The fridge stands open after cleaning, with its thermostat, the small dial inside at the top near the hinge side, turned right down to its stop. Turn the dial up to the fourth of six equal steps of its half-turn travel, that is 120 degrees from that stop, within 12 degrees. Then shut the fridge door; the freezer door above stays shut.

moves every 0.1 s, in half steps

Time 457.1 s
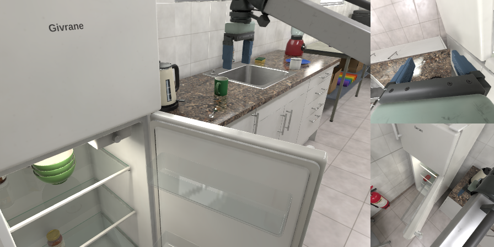C526 R540550459500600500430500428094e557502443

R500500500500500500460
R496502494501500503460
R492502485502498505460
R480506468504498513500
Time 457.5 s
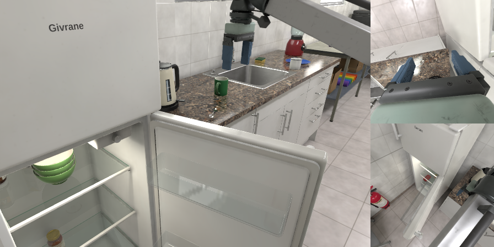C526 R539551457497600501431499428088e557502441

R468510448507496521460
R458512427510496530460
R448514416512496535465
R442516410512496538500
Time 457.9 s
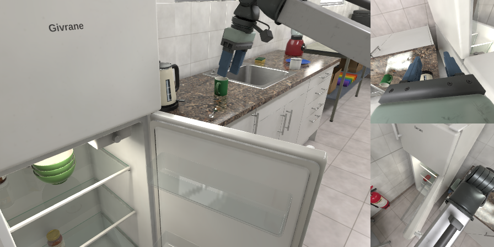C526 R529554442475597508434490426052e560506424

R440518410512496538500
R442518410512496538500
R441520412512498538500
R438520410512498538500
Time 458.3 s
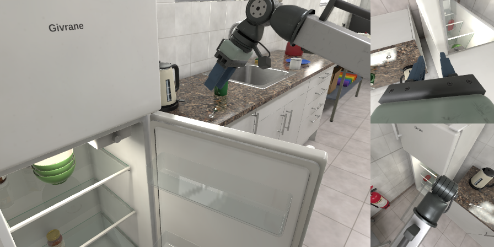C526 R516558423450585516440480423039e564515403

R436520414512498538500
R436520418512496538500
R437524417514496538500
R438526419513496540500
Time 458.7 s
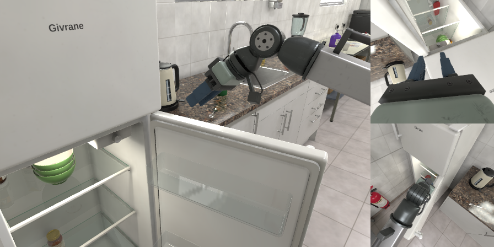C526 R503562406429567522448472419039e564529383

R438524427512494538500
R435526429512494538500
R437528435512494538500
R439530443512494539500
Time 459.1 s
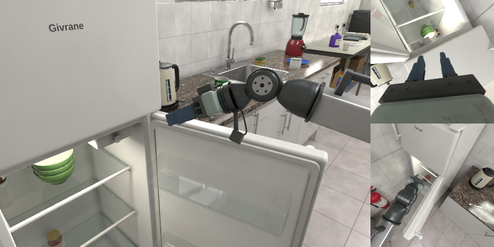C526 R490568391413543524460467414039e562545368

R440532450512494539500
R439536461512498539500
R442538473510504538500
R449540490508510533500
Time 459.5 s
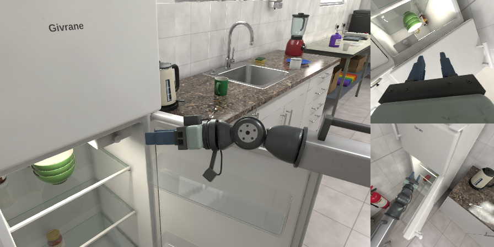C526 R477576384405516527469464412039e556566359

R458536508505514525500
R462532517504516522500
R470526514504514515500
R482518513501510507500
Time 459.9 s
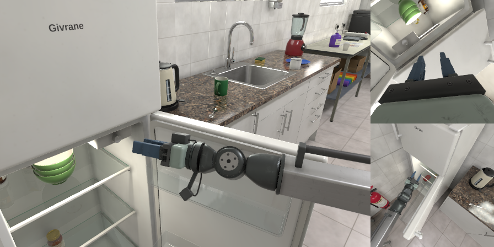C526 R470582387407502537465463414039e547580356

R490512515499508502500
R493510514499508502500
R491510513498510499500
R491510513498510499500
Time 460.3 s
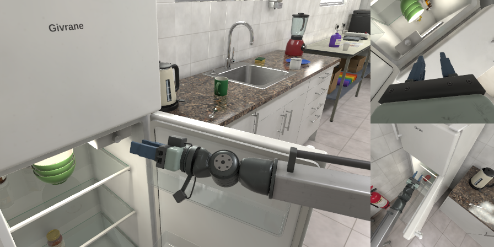C526 R468584390409500542462461416039e544583357

R491510513498508499500
R490510511500508500500
R490510511499508502500
R489512512499508502500
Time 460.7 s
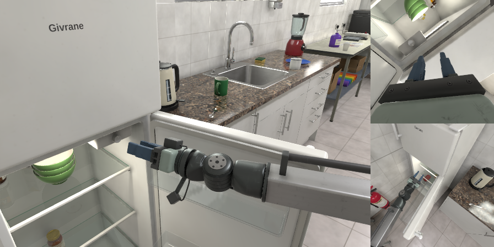C526 R466586392412500547457460419039e541585356

R481518529497514501500
R471528548495524497500
R466534559492528494500
R468532555491524491500
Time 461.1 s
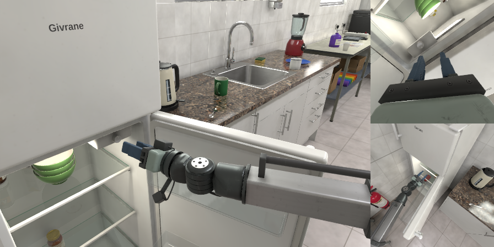C526 R460592402420505560443459429039e531588358

R474526547491520491500
R484516532495512493500
R491508518496506496500
R496504507
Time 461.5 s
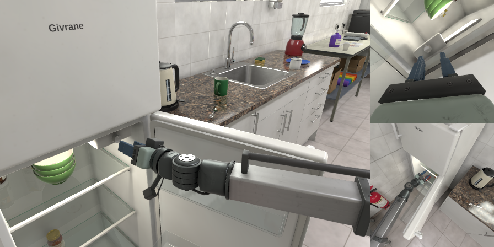C526 R457595408426511566436458435039e523588361

R499500502500502500500
R501500498
hold
R500500500
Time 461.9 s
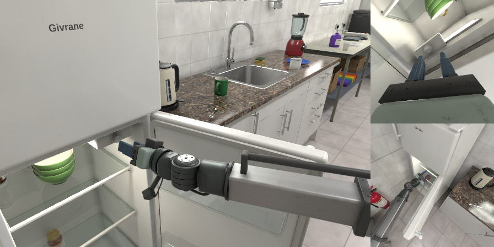C526 R457595408426510567436458435039e523588361

R496500503
R492500507
R487502518
R480506530
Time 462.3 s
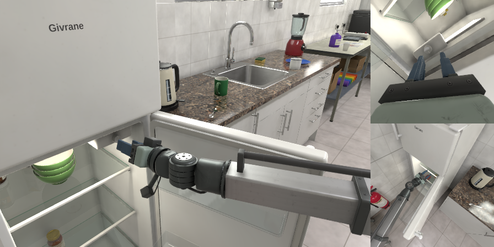C526 R455596411426510567436458435039e522588363

R476510539
R474512543500502500500
R475512541
R472510538
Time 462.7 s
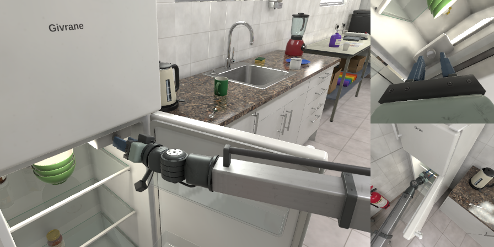C526 R450598419427510567435459436039e516590370

R472506533
R477502524
R483500516
R488500510
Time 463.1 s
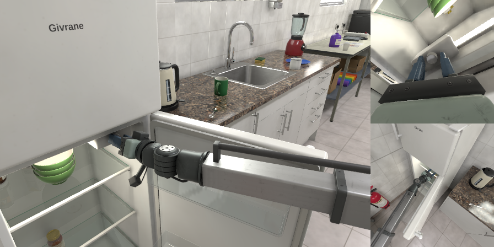C526 R445598424427510567435458436039e511591376

R495500506
R498500504
R499500502500500500494
hold
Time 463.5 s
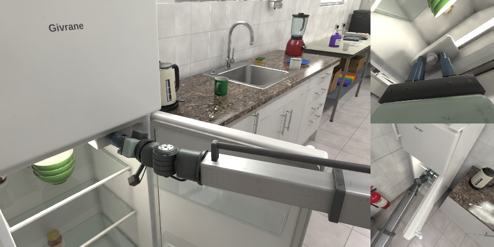C526 R445598425427510567435458436039e510591376

R500500500500500500494
hold
hold
hold
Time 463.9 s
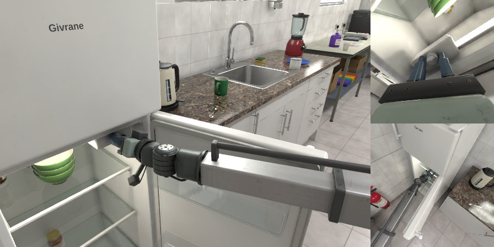C526 R445598425427510567435458436033e510591376

R501500498500500500494
hold
R500500500500500500494
hold
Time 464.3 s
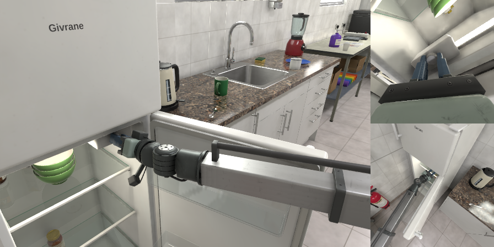C526 R445598425427510567435458436027e510591376

R500500500500500500494
hold
R500500500500500500494
hold
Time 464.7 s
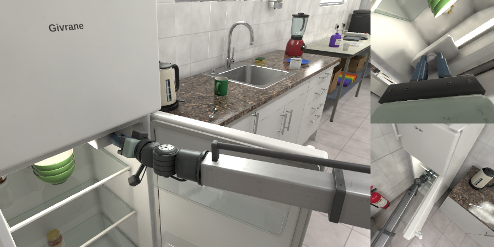C526 R445598425427510567435458436026e510591376

hold
R500500500491502509500
R500500500479502519500
R498500499461506534500
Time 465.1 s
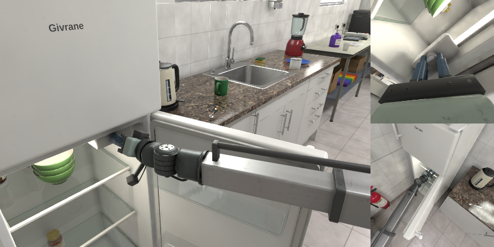C526 R445598425426510566440447441026e510591377

R500500500444510548500
R498500499434512556500
R498500499431514557500
R498500499426516559500
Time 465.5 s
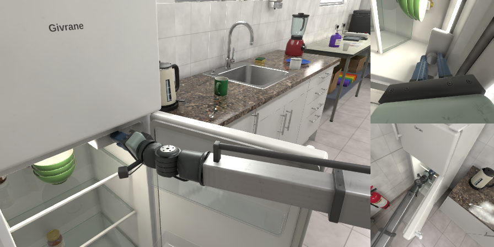C526 R445599425425508566470408476027e511592377

R498500499425516561500
R498500499425514561500
R498498499426512559500
R498498499426510559500
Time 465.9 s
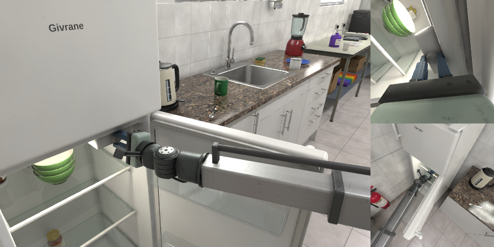C526 R445599425426508567514405527027e510592376

R498498499429510556500
R497498501437508549500
R497498501447506543500
R497496501464504531500
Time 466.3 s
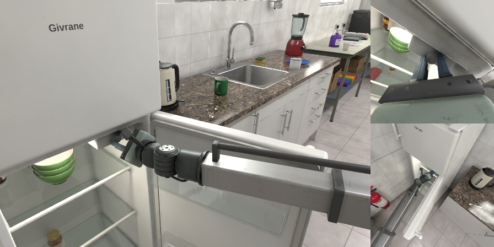C526 R445599425426510567545434560027e510591377

R497496501477504520513
hold
hold
hold
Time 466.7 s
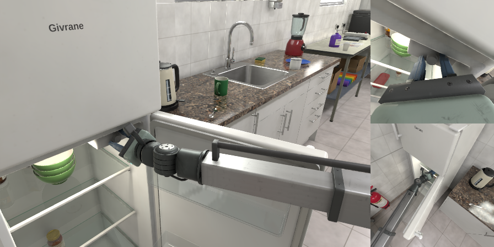C526 R445599425426511567549441564040e510591377

R500500500500502500500
R500500500
hold
hold
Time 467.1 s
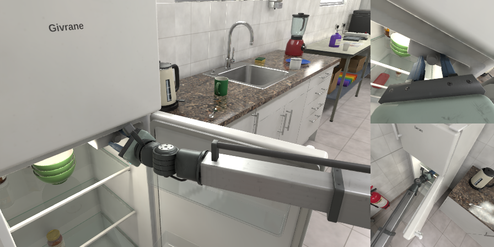C526 R445599425427511567550441564040e510591376

R509500491
R521498481
R538492465502498501500
R552484450502496501494
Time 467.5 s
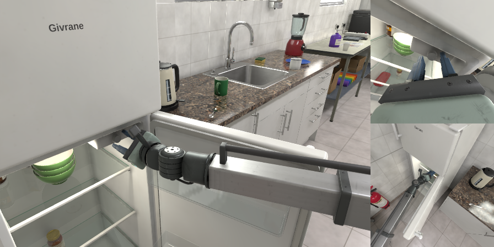C526 R450597420426510567549441564040e514590373

R565468438504492502500
R571454435508490502494
R572440438515486501500
R572432442518484500494
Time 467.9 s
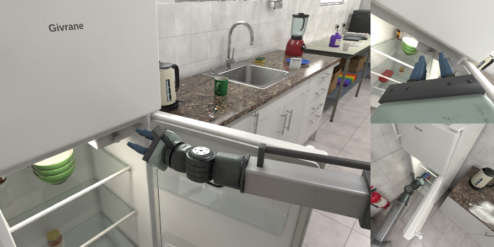C526 R465587406421505561544436563034e531585363

R571428448521480499500
R573426452523478498500
R577426458523476498494
R581428464524472496494
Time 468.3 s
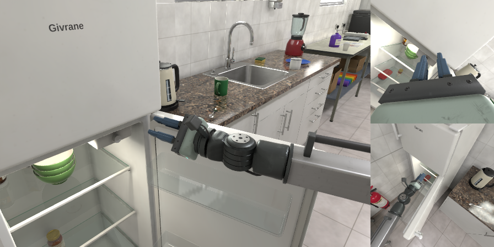C526 R481572396412497547533426558023e551575359

R581434476523470494494
R581444489521470490494
R586452503516468486494
R589466515513468482494
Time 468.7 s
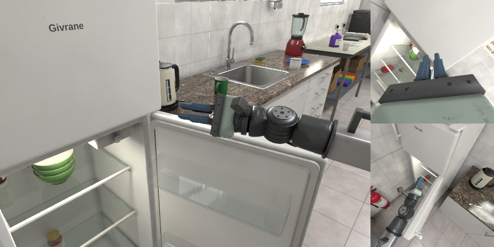C526 R498561395403500526514416553011e573565366

R591480528510468480495
R588494535506470479496
R592504544504470475497
R590514548504472470500
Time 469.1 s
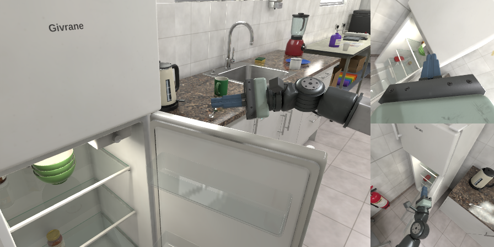C526 R518560403401516505488414549000e592556382

R588522547502474470500
R583530544500476469500
R580538538496478467500
R575548529497480465500
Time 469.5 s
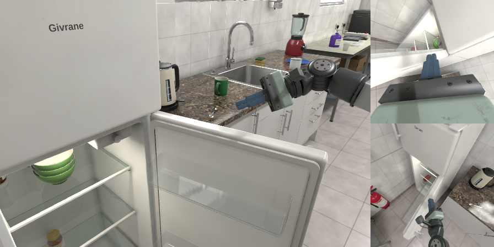C526 R535567411408538488461420546000e604550398

R573558519496480464500
R569566510496480464500
R561574499496482464500
R555578489496484467500
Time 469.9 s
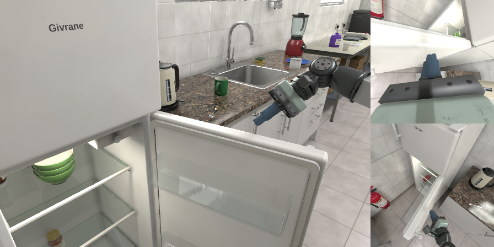C526 R549581413423559475437434541000e609551407

R543572481496486471500
R532562480496490476500
R522548484498492481500
R513530488499494488500
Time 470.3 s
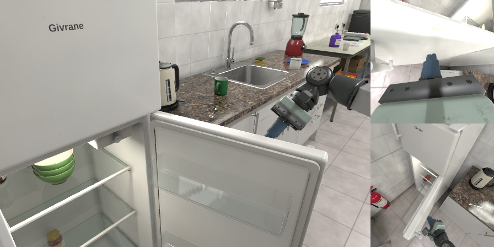C526 R556593409435569469425446537000e609556408

R505512494
R501504498499500497500
hold
hold
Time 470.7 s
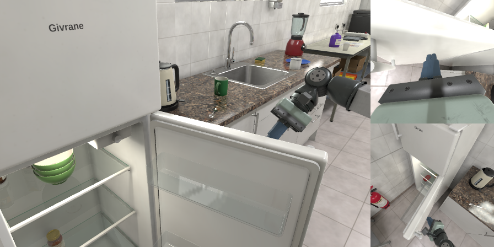C526 R556594409436570468424447537000e609557408

R496500494502500501500
R492500485
R487500473502502501500
R481498466504504502500
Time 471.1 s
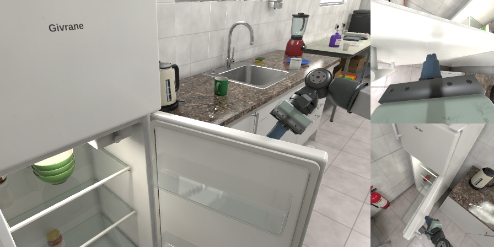C526 R554594405436570470424446537000e608557405

R477498457504506502500
R474500449503506504500
R463500432504506504500
R454500423506506505500
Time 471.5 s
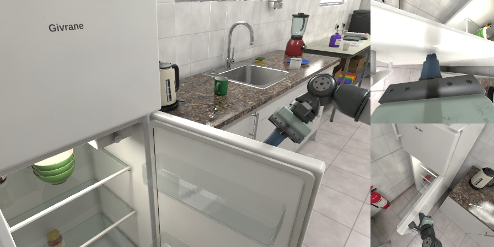C526 R548594393433570476427443538000e605557393

R440500414507508504500
R434500413507508504500
R426500416509508504500
R422500423508510506500
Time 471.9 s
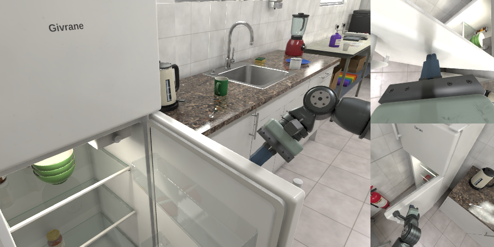C526 R534594376430569484431439539000e596558373

R417500429509510504500
R410500430507510504500
R406498437507508504500
R403498444507508504500
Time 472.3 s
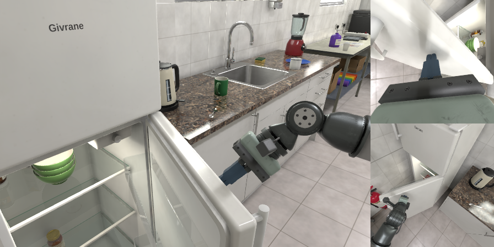C526 R515594363427568494436435540000e581558357

R402500455510508503500
R399500460510510503500
R394500467508510502500
R389500471508510502500
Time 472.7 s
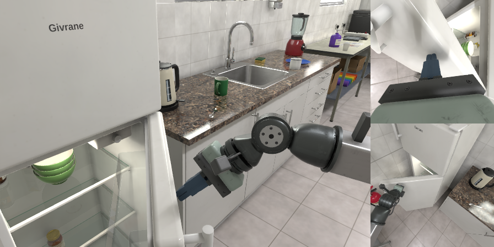C526 R493594355426568504439432541000e562558346

R389500480508508502500
R390500487508508502500
R389502498509510500500
R386500505511510501500
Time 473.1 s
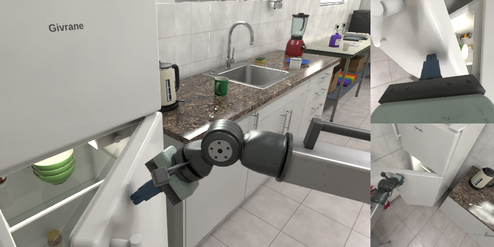C526 R470594353427567513442429540000e540558340

R386500512511510501500
R389500520509510500500
R392500528509510500500
R396502533509510500500
